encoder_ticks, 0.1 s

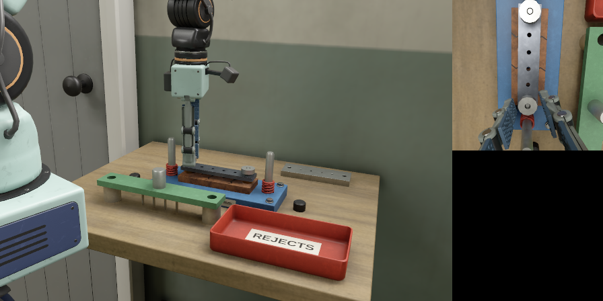R joints -11 24 -3 119 2 37 62, 444 59 83, 0 0 -100, -82 -57 0, 39. Torso joints 382. Base. Camera -134 -499 355, 74 59 -31, 63 -77 3
1928,2324,2017,3397,2066,2470,2755,39,382,0,0,2048

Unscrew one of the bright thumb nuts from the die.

1877,2325,1956,3399,2107,2471,3031,39,382,0,0,2048
